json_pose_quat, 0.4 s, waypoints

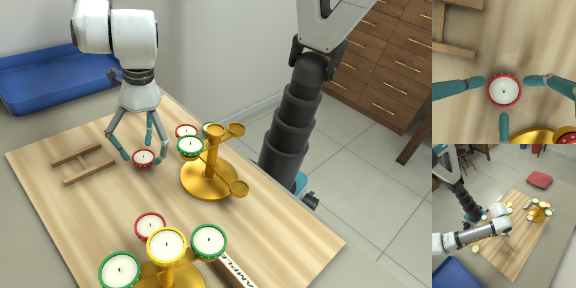R 526 -169 44, 0 0 -100, -88 47 0, 64, tips 0 -38 199, 33 19 199, -33 19 199. Base. Camera 876 246 572, -63 -39 -67, -61 79 11
{"arm": {"position": [0.526, -0.169, 0.044], "rotation": [0.001, -0.517, 0.856, -0.001], "gripper": 0.064, "thumb": [0.000, -0.038, 0.199], "index": [0.033, 0.019, 0.199], "middle": [-0.033, 0.019, 0.199]}, "base": [0.000, 0.000, 0.000]}

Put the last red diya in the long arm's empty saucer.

{"arm": {"position": [0.527, -0.169, 0.031], "gripper": 0.051, "thumb": [0.000, -0.030, 0.199], "index": [0.026, 0.015, 0.199], "middle": [-0.027, 0.016, 0.199]}}
